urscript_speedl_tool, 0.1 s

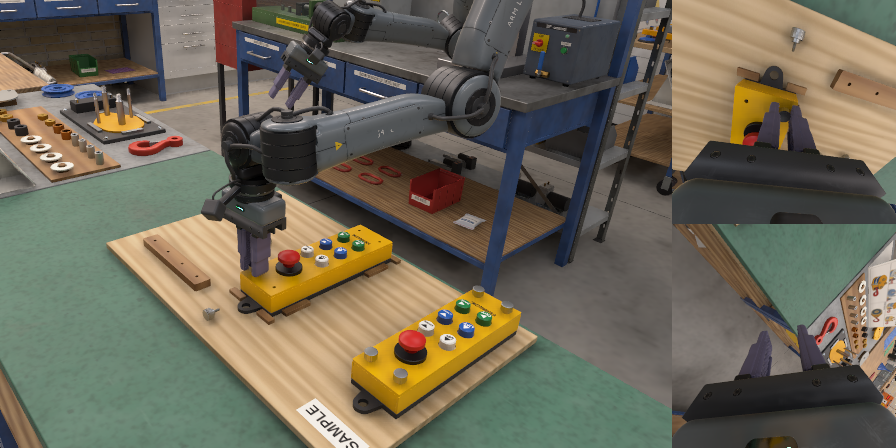R -110 381 1351, -53 84 -10, -80 -53 -26, 38. L -106 492 783, 0 100 0, -75 -1 66, 16. Base. Camera 565, 2 47 88, 100 -5 0

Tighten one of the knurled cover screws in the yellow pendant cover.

speedl(in_tool([0.000, 0.000, 0.000, 0.00, 0.00, 0.00]), a=5) # right
rq_move(152) # right
speedl(in_tool([0.000, 0.000, 0.000, -0.01, 0.02, 2.24]), a=5) # left
rq_move(254) # left
set_base([0.000, 0.000, 0.00])
